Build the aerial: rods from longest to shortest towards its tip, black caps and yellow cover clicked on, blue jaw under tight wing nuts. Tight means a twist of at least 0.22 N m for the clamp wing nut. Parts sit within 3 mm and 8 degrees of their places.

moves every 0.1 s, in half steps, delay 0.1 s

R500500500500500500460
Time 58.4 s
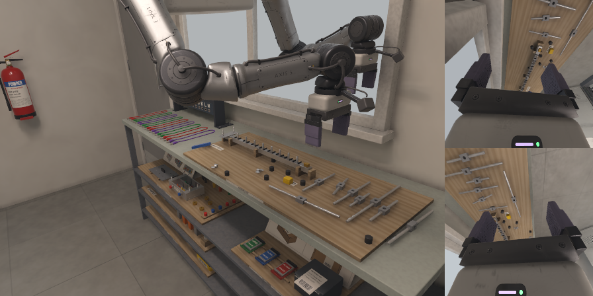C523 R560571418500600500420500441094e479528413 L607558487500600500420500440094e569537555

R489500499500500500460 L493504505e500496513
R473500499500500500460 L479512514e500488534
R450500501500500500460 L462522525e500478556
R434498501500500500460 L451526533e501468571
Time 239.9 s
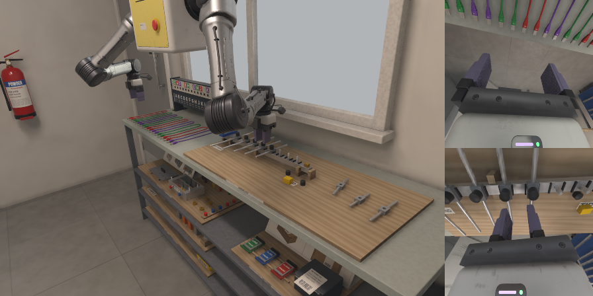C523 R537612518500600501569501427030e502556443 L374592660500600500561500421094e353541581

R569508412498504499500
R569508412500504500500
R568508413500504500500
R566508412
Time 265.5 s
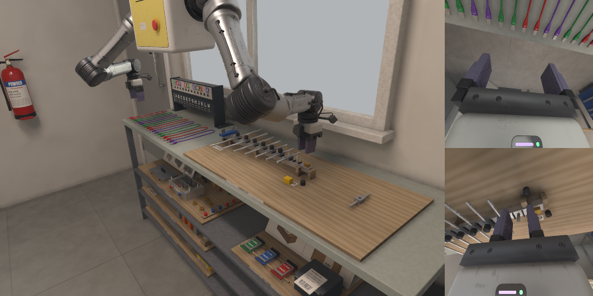C523 R573615496500600500541500409029e518550439 L374592660500600500561500421094e353541581

R520534490501508498500
R508520496
hold
hold
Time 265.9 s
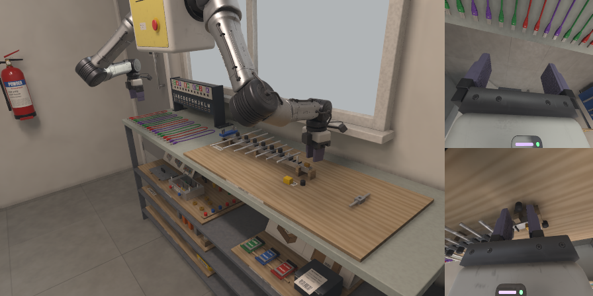C523 R577620494500600500536500407029e518552441 L374592660500600500561500421094e353541581

hold
R500516503494500511500
R502532504491500521500
R502538507492500519500
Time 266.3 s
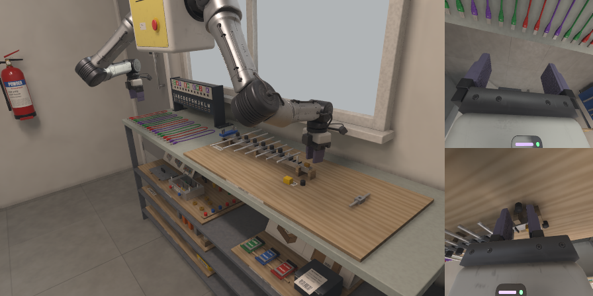C523 R577624494492600497536500407029e521553444 L374592660500600500561500421094e353541581

R498540503496500512500
R494538498
R497532498
R498518499
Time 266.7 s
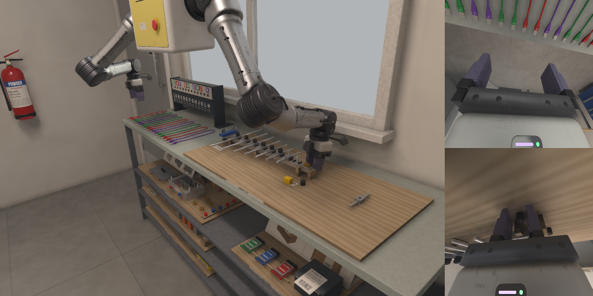C523 R576632495487599495536500407029e523556449 L374592660500600500561500421094e353541581

hold
hold
R500498500500500500471
R502500501
hold
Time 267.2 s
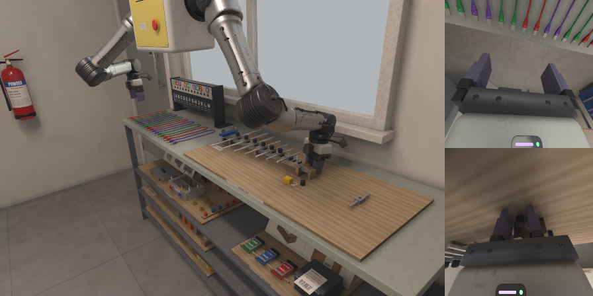C523 R576632495487599495536500407029e523556449 L374592660500600500561500421094e353541581

hold
hold
hold
hold
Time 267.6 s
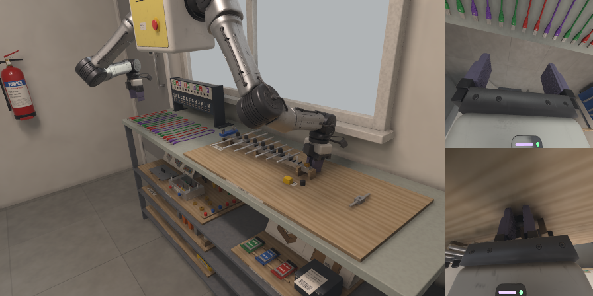C523 R576632495487599495536500407017e523556449 L374592660500600500561500421094e353541581

hold
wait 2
R500480500
R500456500
R498438499
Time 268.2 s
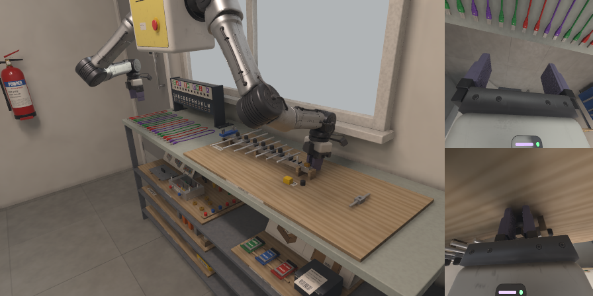C523 R576628495487599495536500407016e523555447 L374592660500600500561500421094e353541581

R493428502
R472432516
R449444529
R438464538
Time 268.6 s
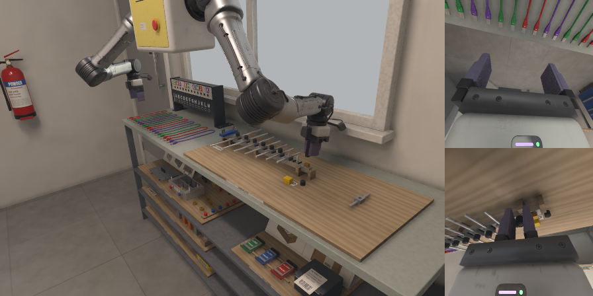C523 R571614498488599495536500407016e521552442 L374592660500600500561500421094e353541581

R438484538
R451500530
R463508522
R481506511
